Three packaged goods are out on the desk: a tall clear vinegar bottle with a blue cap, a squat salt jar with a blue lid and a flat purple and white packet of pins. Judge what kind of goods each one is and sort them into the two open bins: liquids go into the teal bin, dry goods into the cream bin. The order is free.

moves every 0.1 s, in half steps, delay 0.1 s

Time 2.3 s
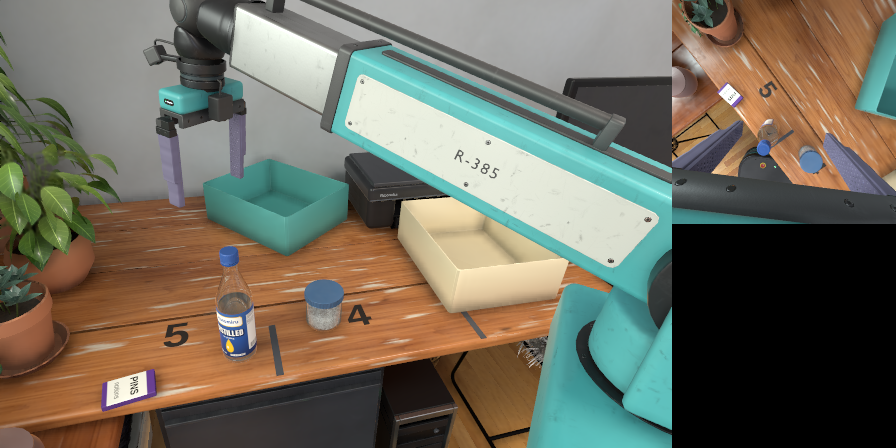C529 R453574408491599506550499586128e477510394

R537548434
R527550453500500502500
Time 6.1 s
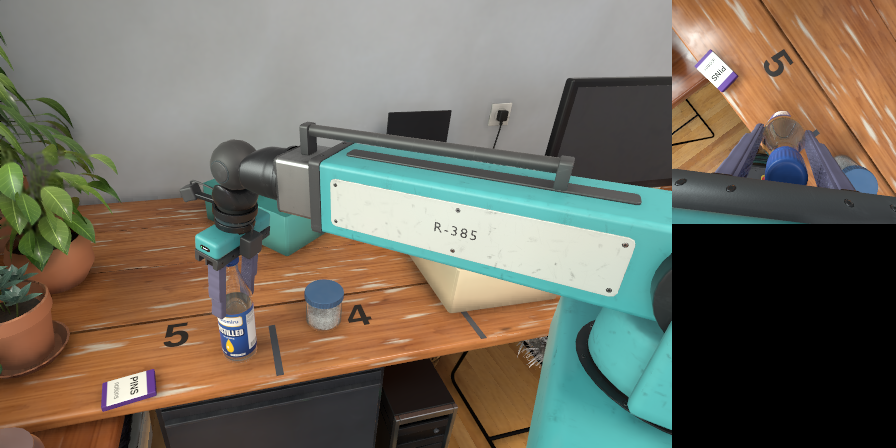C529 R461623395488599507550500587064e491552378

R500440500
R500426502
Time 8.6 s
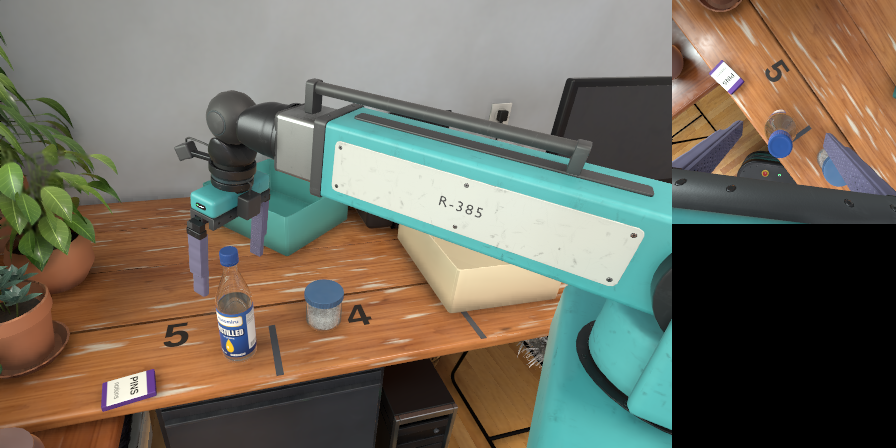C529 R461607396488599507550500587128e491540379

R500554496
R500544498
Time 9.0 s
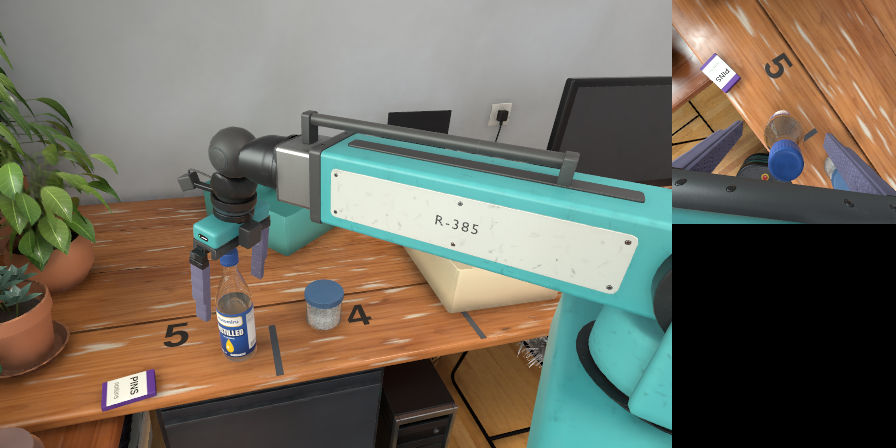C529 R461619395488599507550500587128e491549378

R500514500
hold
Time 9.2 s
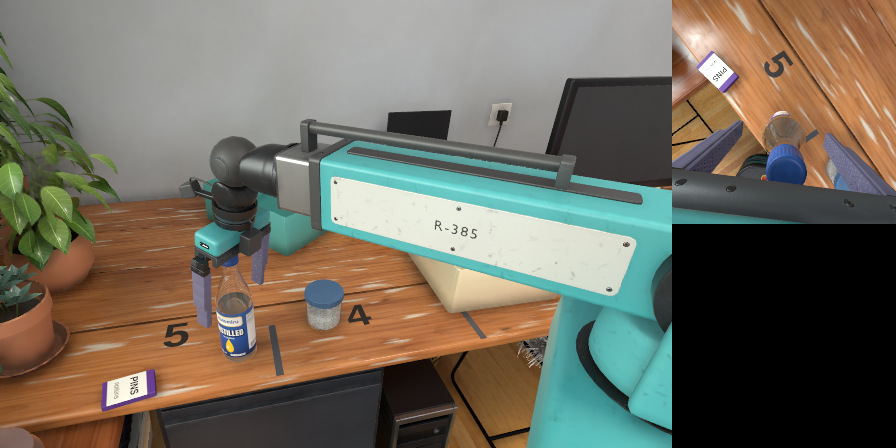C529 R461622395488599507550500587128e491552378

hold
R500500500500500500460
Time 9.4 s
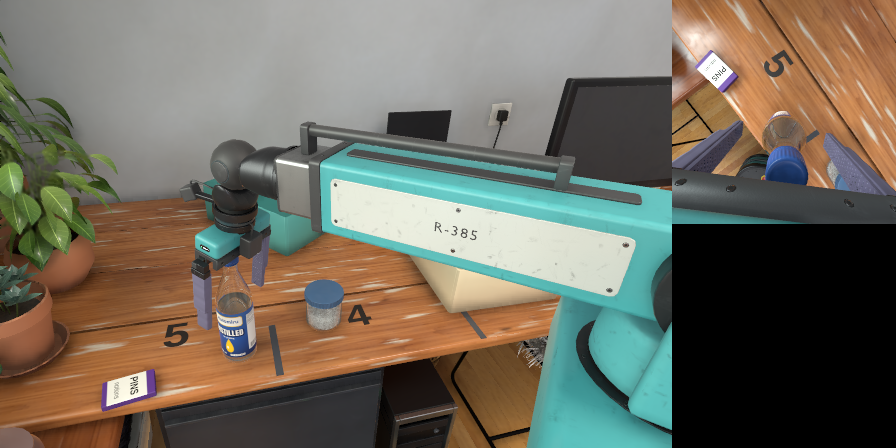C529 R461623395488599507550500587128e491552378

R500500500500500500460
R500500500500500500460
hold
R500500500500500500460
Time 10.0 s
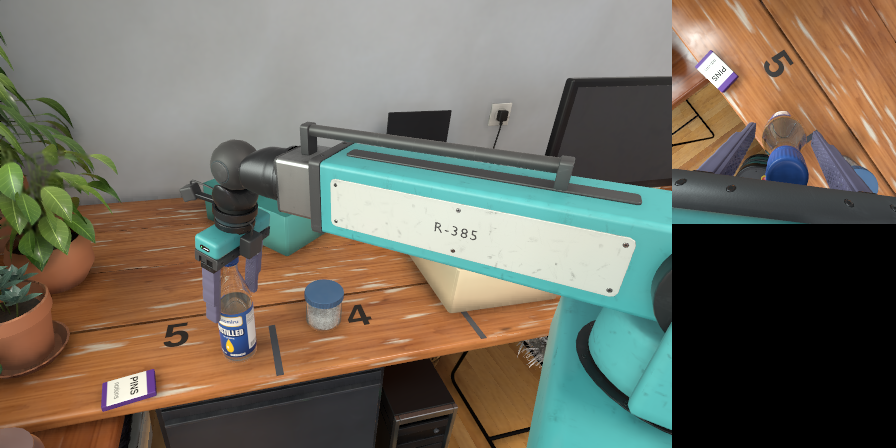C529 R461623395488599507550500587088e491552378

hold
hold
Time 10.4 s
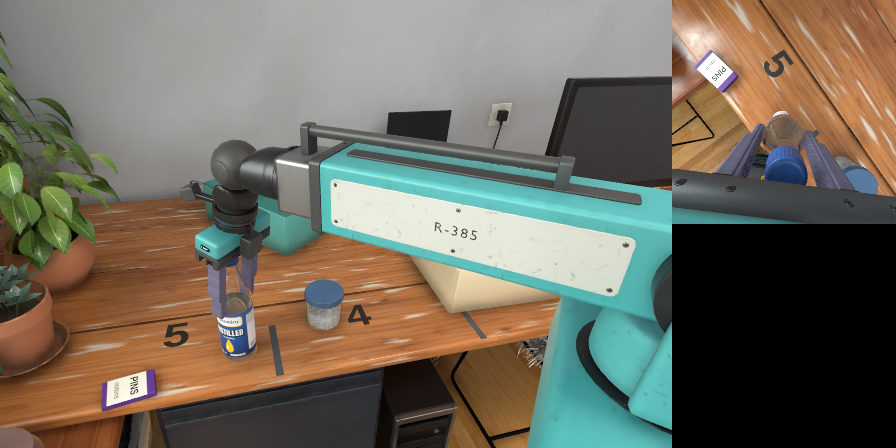C529 R461623395488599507550500587064e491552378

R500494500
R500486500
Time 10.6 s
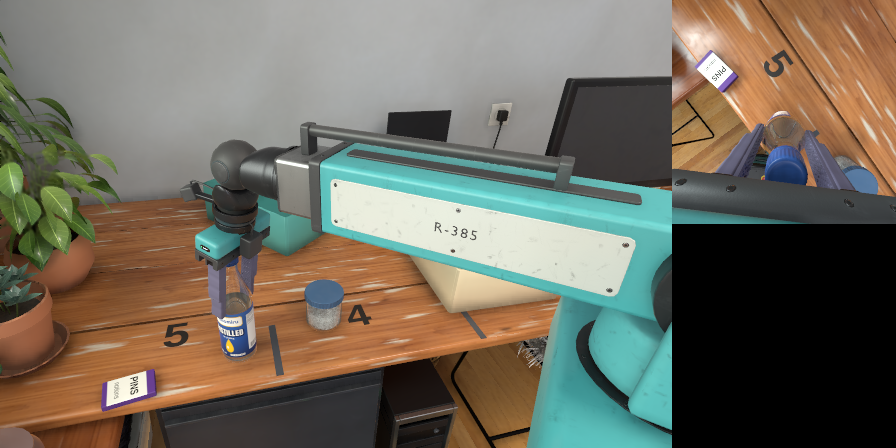C529 R461623395488599507550500587064e491552378

R500466500
R500444500
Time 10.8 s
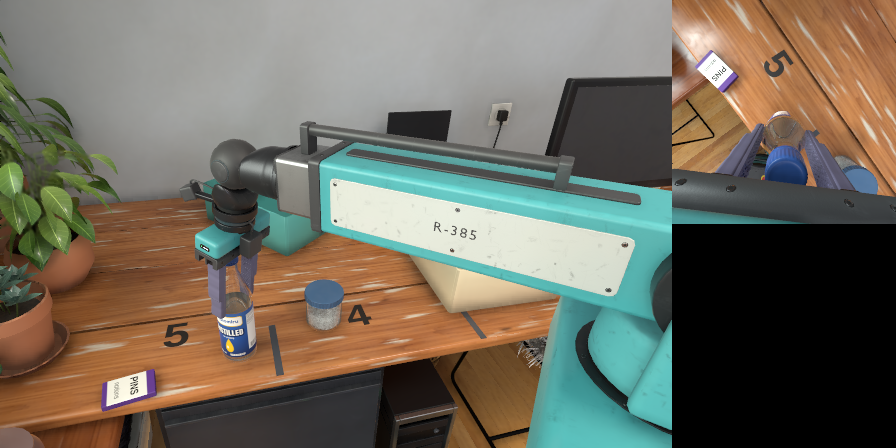C529 R461622395488599507550500587064e491552378

R500426502
R500418504
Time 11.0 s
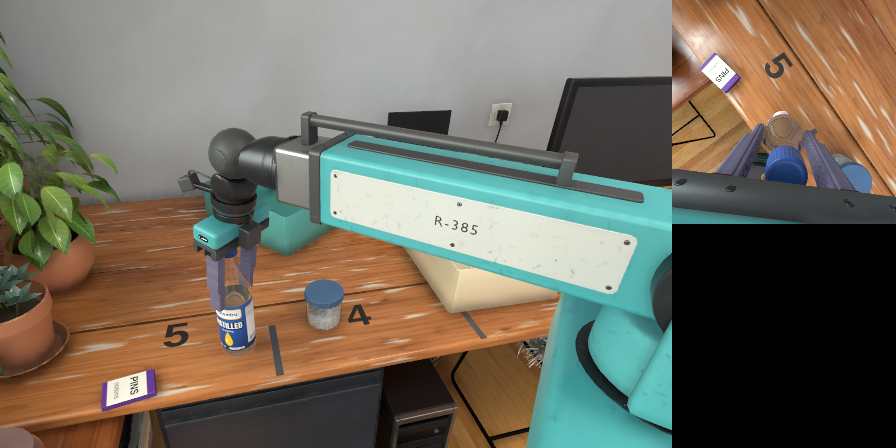C529 R461617395488599507550500587064e491547378

R501430506
R501452510
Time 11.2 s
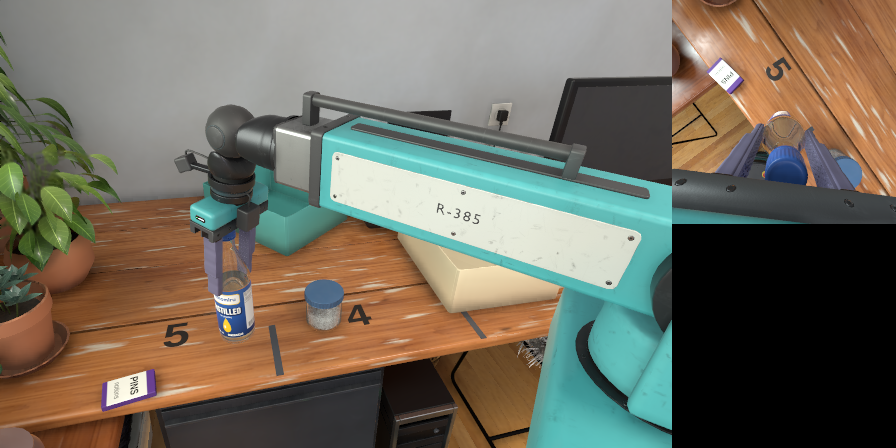C529 R461608395488599507550500587064e491540378

R501474508
R500488504
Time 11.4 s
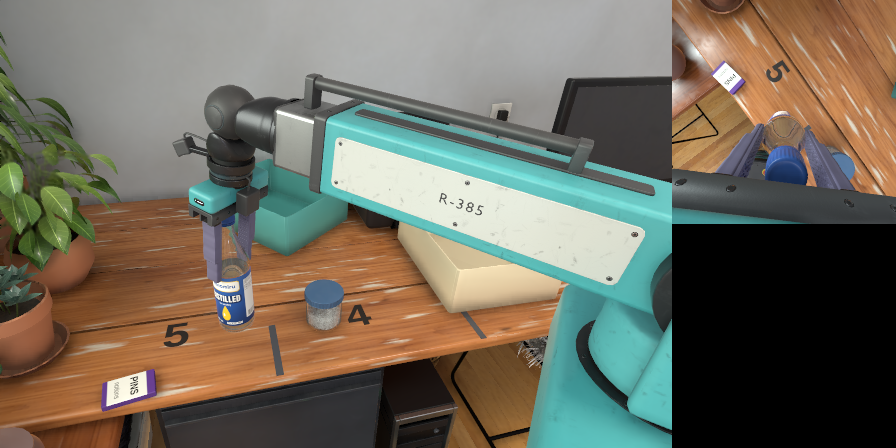C529 R461603396488599507550500587064e491536379

hold
hold
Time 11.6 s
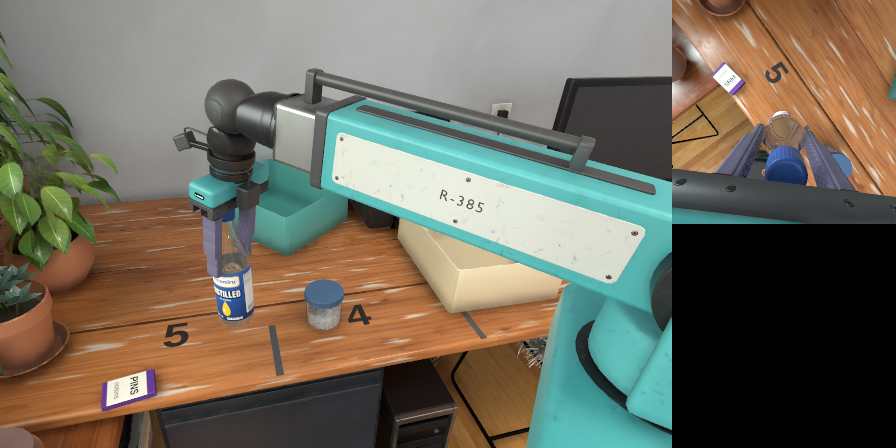C529 R461602397488599507550500587064e491535379

R503486508500502500500
R502476520
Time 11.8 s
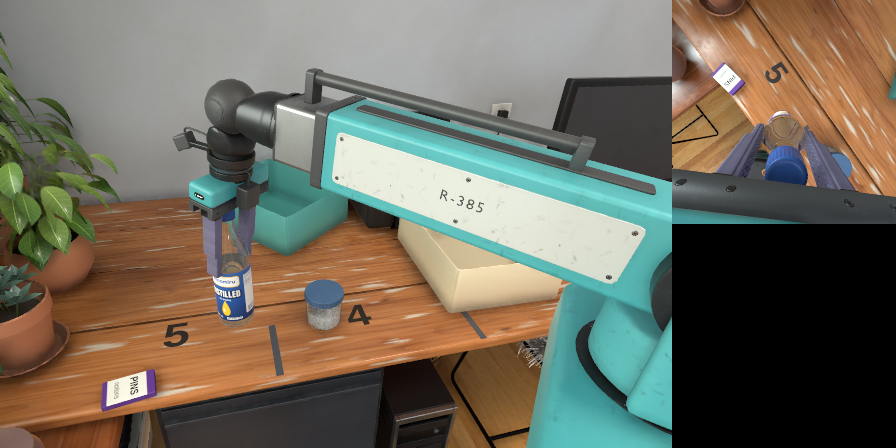C529 R461602397488599507550500587064e491535379

R505462544500504500500
R507454568500506500500
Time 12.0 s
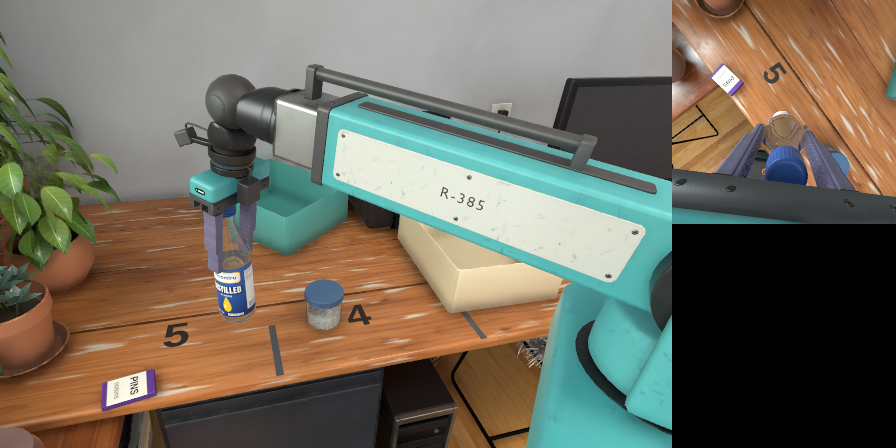C529 R461600399488599507551500586064e491534381

R509456587500508500500
R509462598502510502500
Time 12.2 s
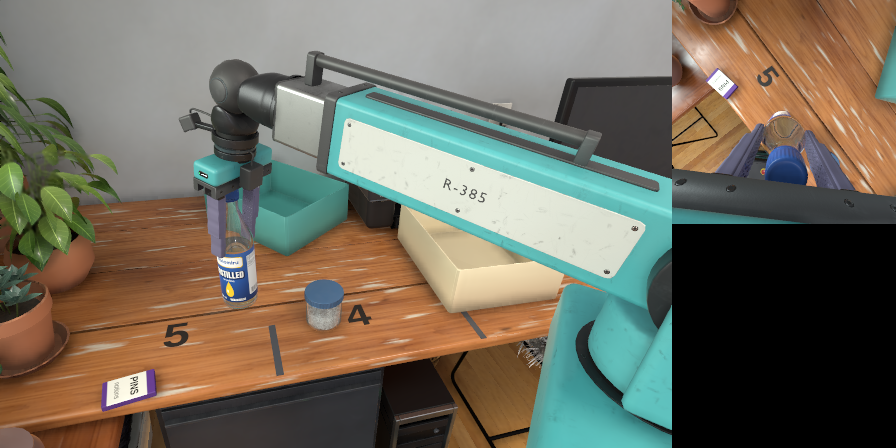C529 R461597403488599507552500585064e490530387

R511468601502512500500
R511472603502512500500
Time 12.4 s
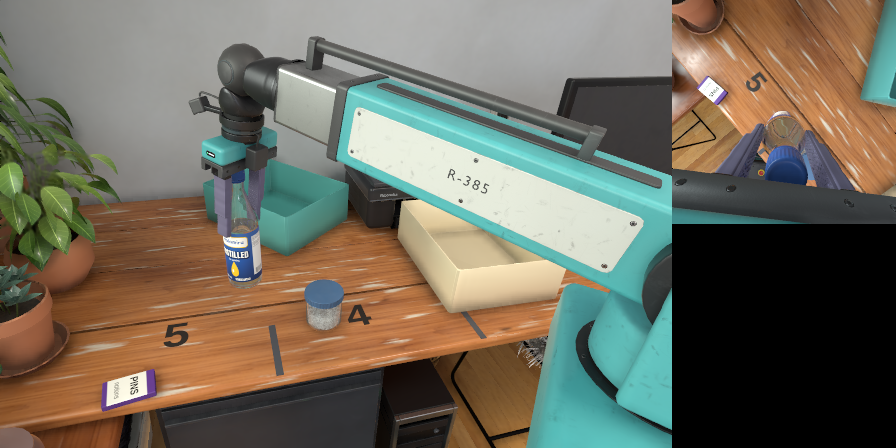C529 R462593413488599507555501584064e490526396

R511476603502514500500
R511480603502514500500
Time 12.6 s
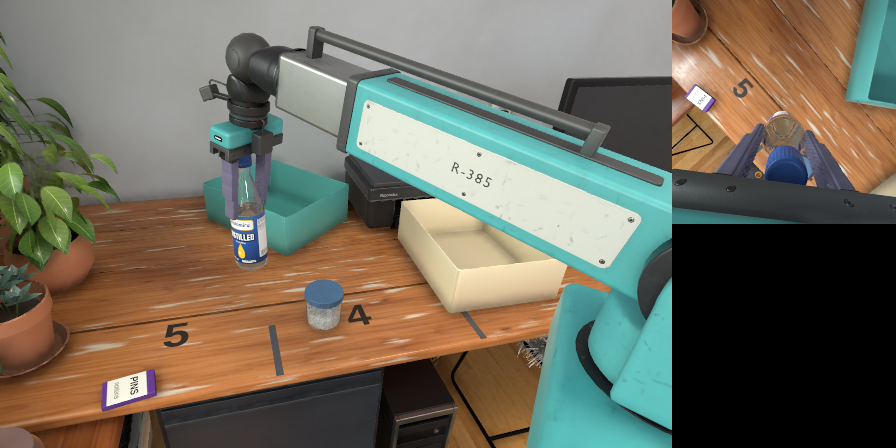C529 R464589427489599508559500581064e490524406

R511482603500516500500
R511484605500516502500
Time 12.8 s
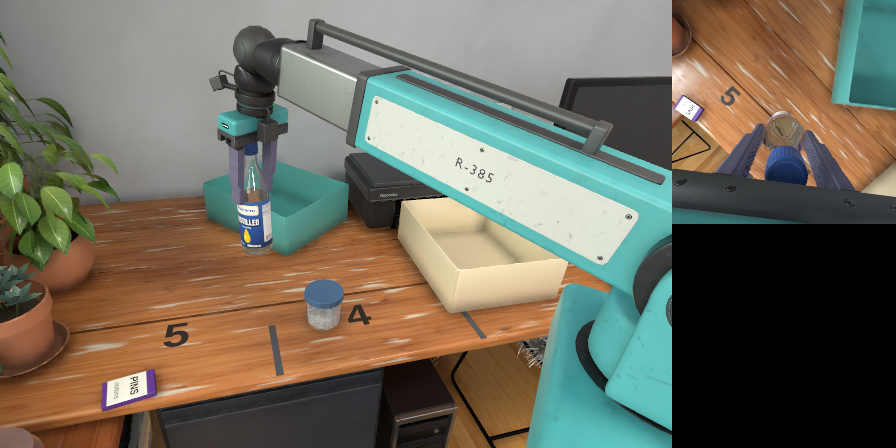C529 R465588439490599509563500577064e490523415

R511484605502516500500
R511486605502516500500
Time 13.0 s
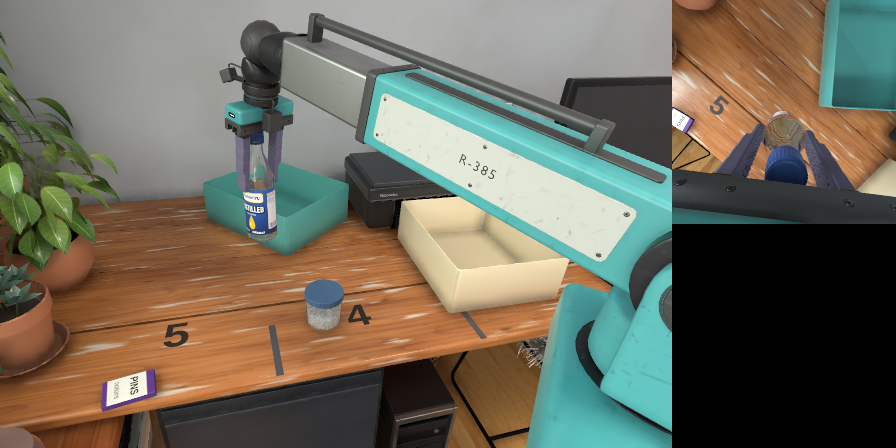C529 R466587450490599509568501573064e490521426

R511486603502516500500
R511486603500514500500
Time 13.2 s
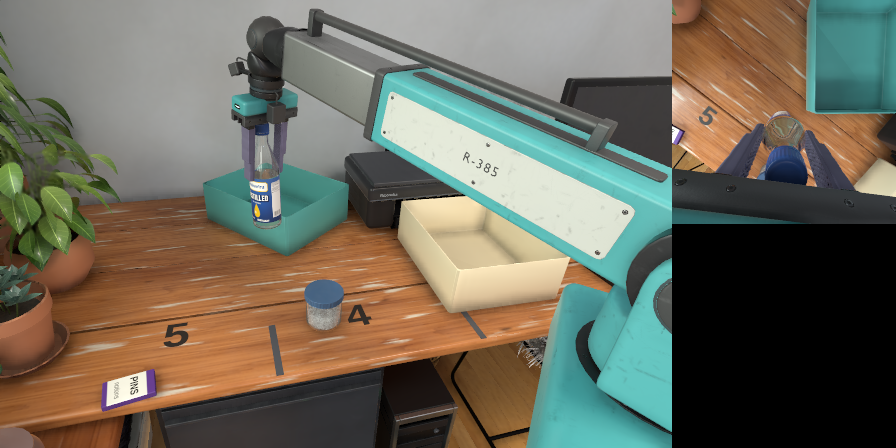C529 R467585461491599510572500569064e490520436

R511486605500514500500
R509488606502514502500
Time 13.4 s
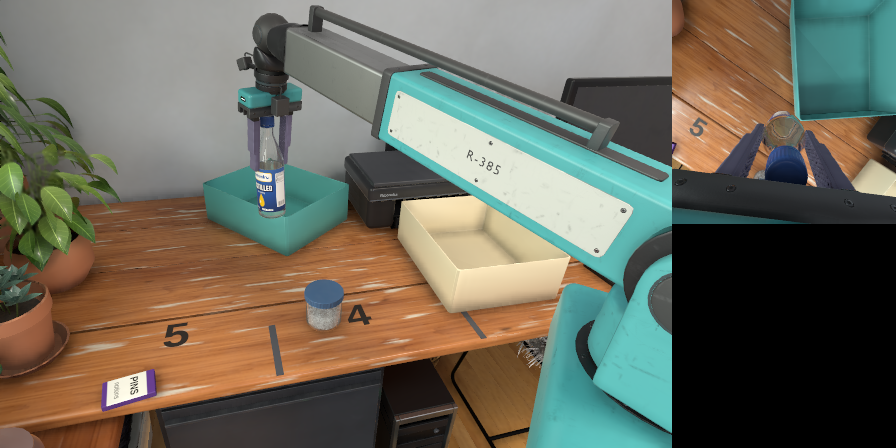C529 R468585473491599510576500565064e490519446

R511494603502514500500
R513502601502514500500
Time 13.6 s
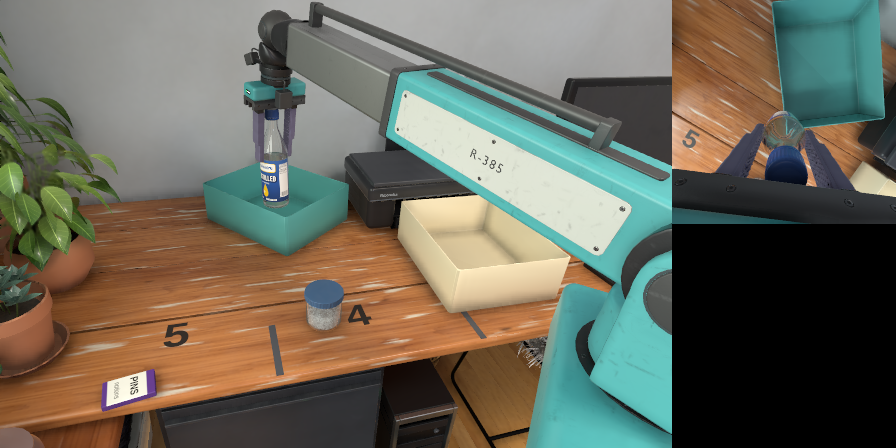C529 R469584482492599510579500562064e490518457

R511518599500512500500
R510536593500508500500
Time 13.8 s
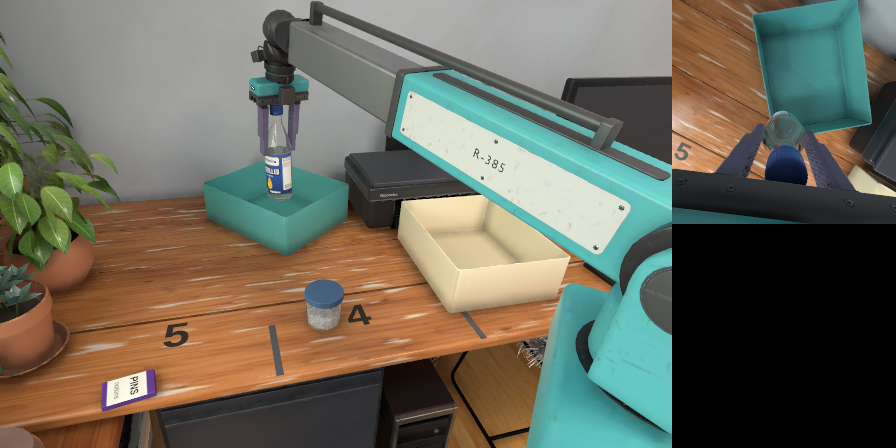C529 R471584496492599511582500557064e490519467

R508558578502506500500
R506574560502506500500
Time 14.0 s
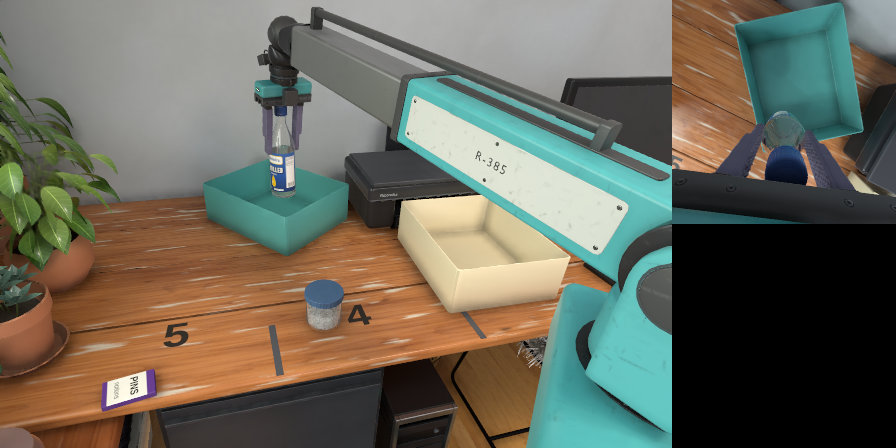C529 R472589506493599511584500554064e490522477

R504582538
R502584522
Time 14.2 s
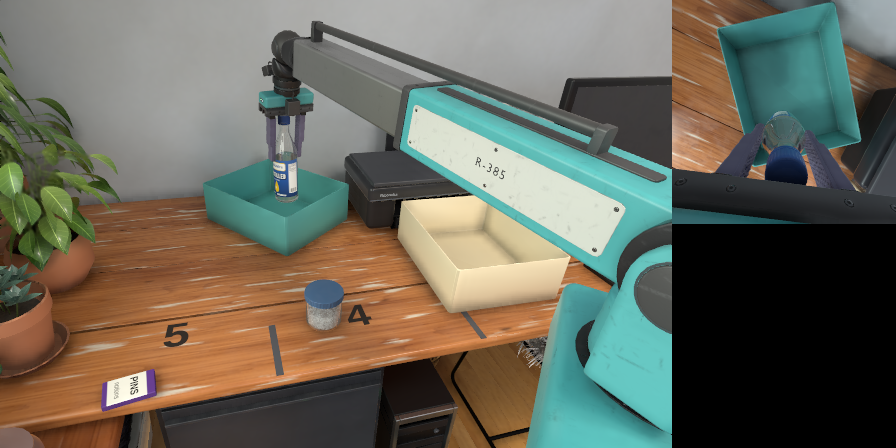C529 R472597513493599512585500552064e490530483

R503576508
R502564500
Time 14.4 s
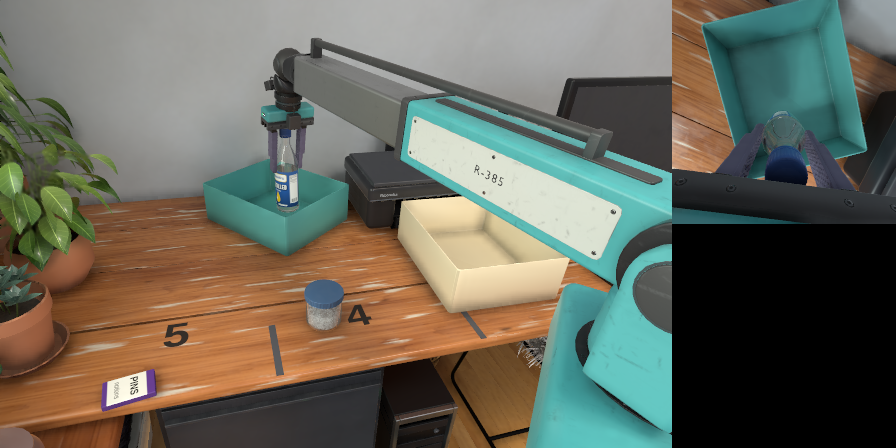C529 R473607516493599512586500552064e490539486

R502550498
R500536498
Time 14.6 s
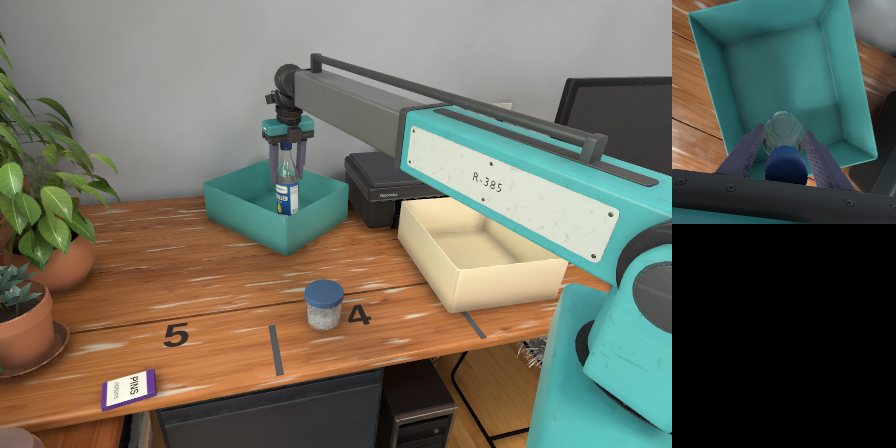C529 R473615516493599512586500552064e490546486

R500522498
R500514500500500500530
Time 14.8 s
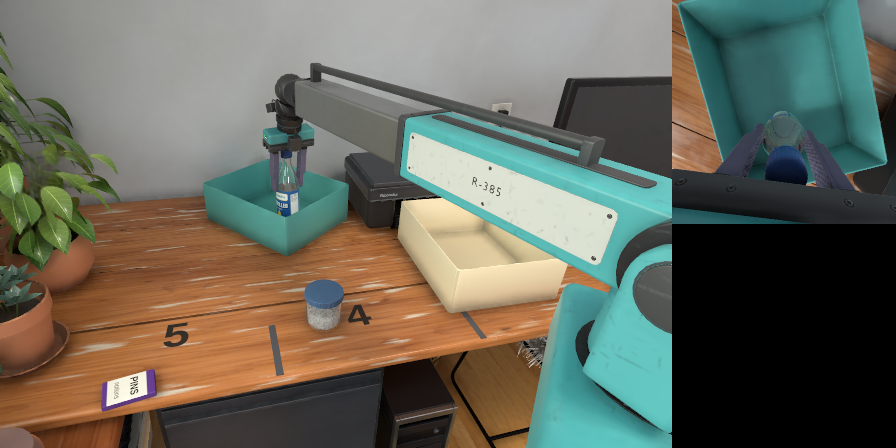C529 R473620516493599512586500552064e490550486

R500506500
hold
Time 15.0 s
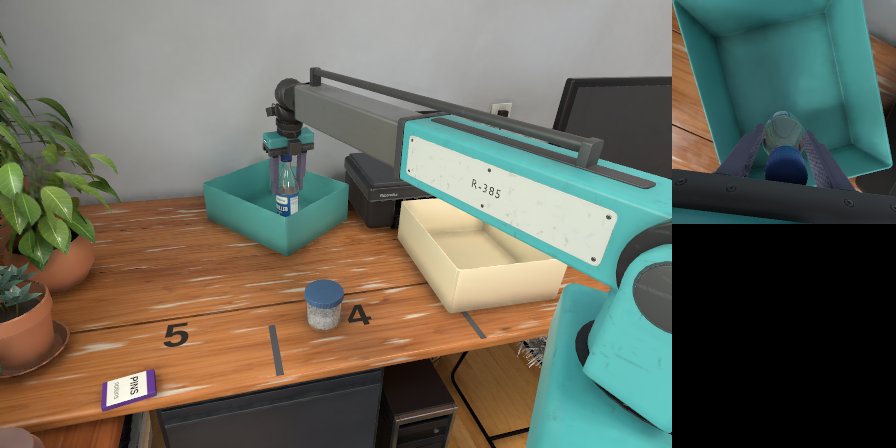C529 R473622516493599512586500552064e490552486

hold
hold
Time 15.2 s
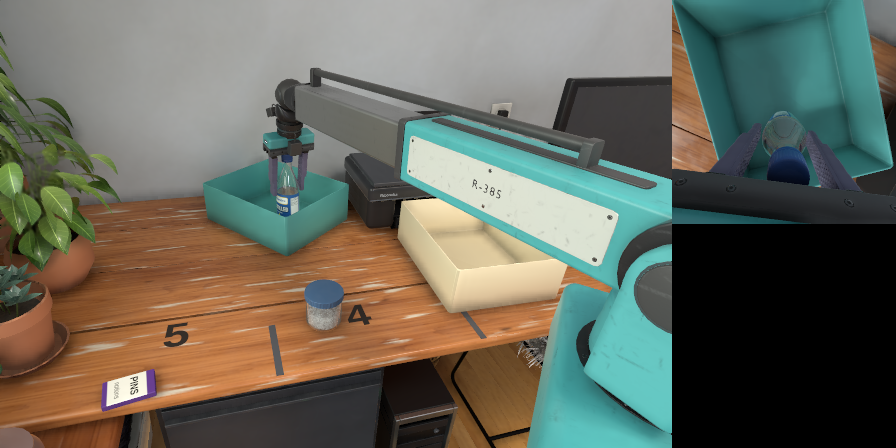C529 R473622516493599512586500552083e490552486

hold
hold
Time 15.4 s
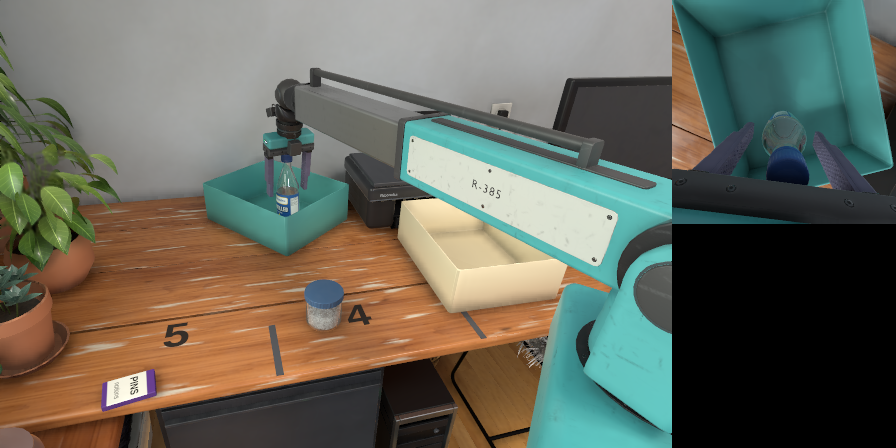C529 R473622516493599512586500552094e490552486

hold
hold
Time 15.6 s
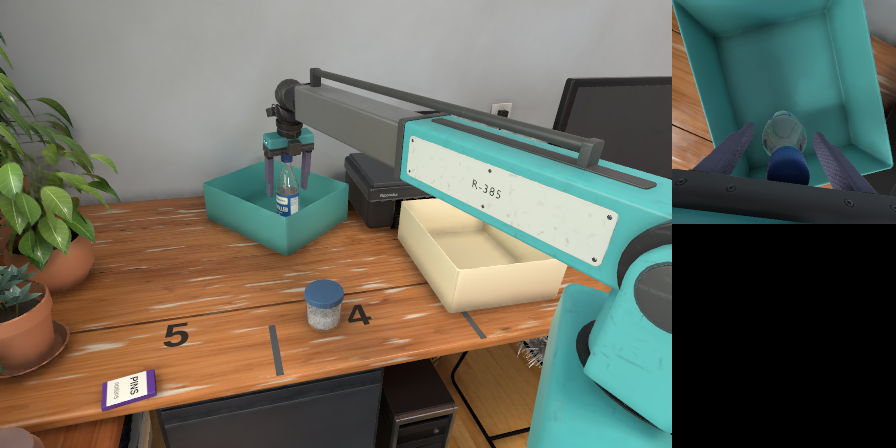C529 R473622516493599512586500552094e490552486

R500488500
R500472500500500500534
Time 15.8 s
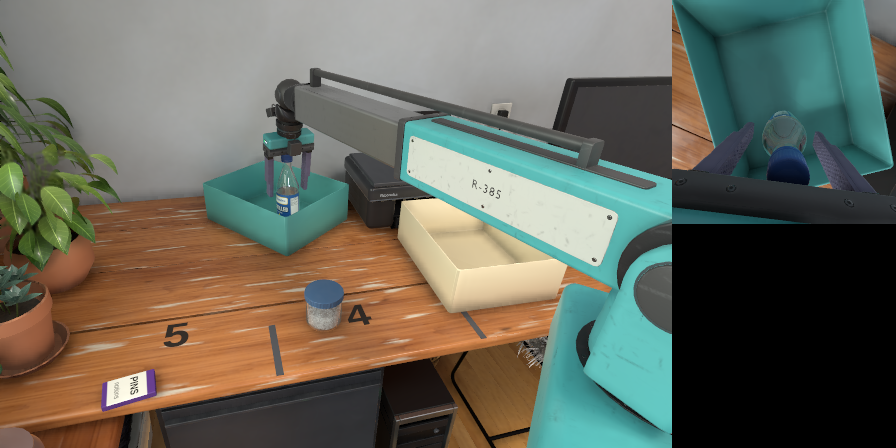C529 R473622516493599512586500552094e490552486

R500444500
R500420500
